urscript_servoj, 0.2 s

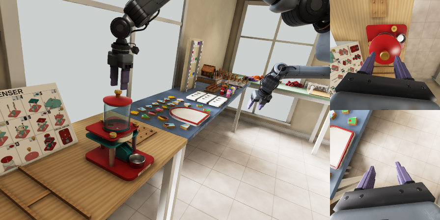R joints 53 -1 -86 74 -61 -68 -38, 486 95 198, 55 -3 -84, 1 -100 4, 57. L joints -4 114 -77 71 -10 43 -133, 98 835 336, 0 0 -100, -66 -75 0, 52. Torso joints 765. Base. Camera -699 675 550, 94 -4 -35, 1 -99 12
servoj([0.9233, -0.0253, -1.4937, 1.2919, -1.0646, -1.1805, -0.6649]) # right
rq_move(100) # right
servoj([-0.0780, 1.9841, -1.3433, 1.2314, -0.1742, 0.7468, -2.3152]) # left
rq_move(113) # left
set_torso([0.765])
set_base([0.000, 0.000, 0.0000])

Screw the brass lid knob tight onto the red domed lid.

servoj([0.9230, -0.0246, -1.4935, 1.2927, -1.0654, -1.1810, -0.6645]) # right
servoj([-0.0367, 2.0992, -1.3811, 1.4012, -0.1621, 0.6976, -2.2963]) # left
rq_move(92) # left
set_base([0.000, 0.000, 0.0001])
